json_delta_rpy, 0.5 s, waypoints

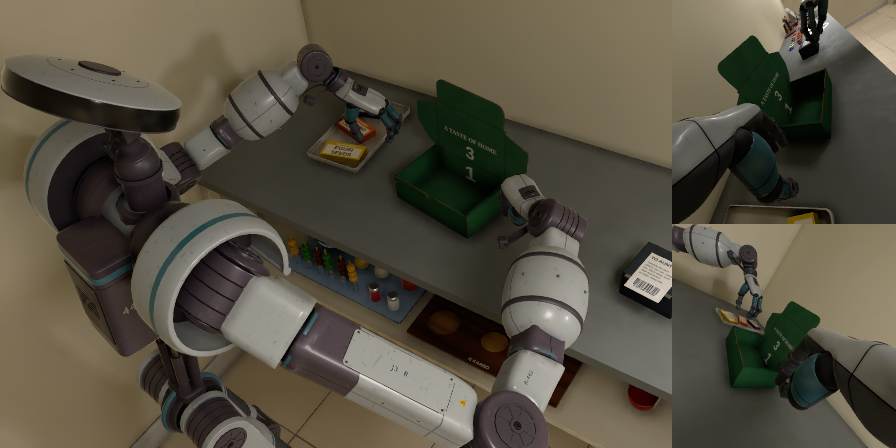R 680 -235 1013, 24 35 -91, 51 75 42, 0, tips 19 55 150, 31 65 153, 5 63 154. L 710 228 988, 7 -2 -100, -56 83 -5, 58, tips 21 -19 153, 30 -97 154, 6 -98 155. Base. Camera -269 -944 2215, 40 58 -71, 72 -68 -15

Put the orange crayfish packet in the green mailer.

{"right": {"position": {"x": 0.3, "y": -0.5, "z": -0.6}, "rotation": {"roll": -0.1, "pitch": 0.1, "yaw": 0.1}, "thumb": {"thumb_x": -1.3, "thumb_y": -4.7, "thumb_z": 0.9}, "index": {"index_x": 0.2, "index_y": 3.0, "index_z": 1.0}, "middle": {"middle_x": 0.0, "middle_y": 1.0, "middle_z": 0.1}}, "left": {"position": {"x": 45.4, "y": 111.9, "z": -15.1}, "rotation": {"roll": 3.5, "pitch": -2.6, "yaw": 34.3}, "grip": 0.60, "thumb": {"thumb_x": 0.0, "thumb_y": 6.5, "thumb_z": 0.0}, "index": {"index_x": 0.0, "index_y": -6.6, "index_z": 0.0}, "middle": {"middle_x": 0.0, "middle_y": -6.5, "middle_z": 0.0}}, "base": {"forward": 0.0, "left": -0.1, "turn_left": 0.0}}
